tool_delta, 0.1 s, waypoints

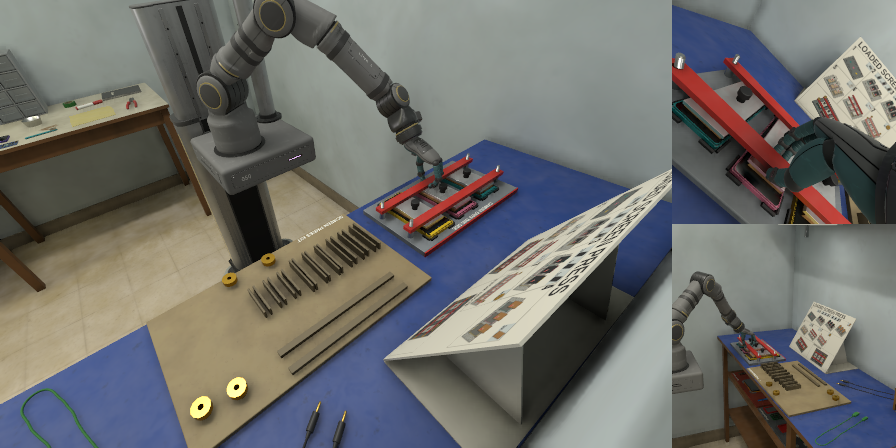R 197 461 693, 6 100 0, 60 -4 -80, 17, tips 13 25 104, 21 55 105, 5 55 105. Base. Camera 1288, -6 64 76, 100 9 0

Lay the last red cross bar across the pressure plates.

R500500499500499500493t500502500i500499500m500499500 B500499500
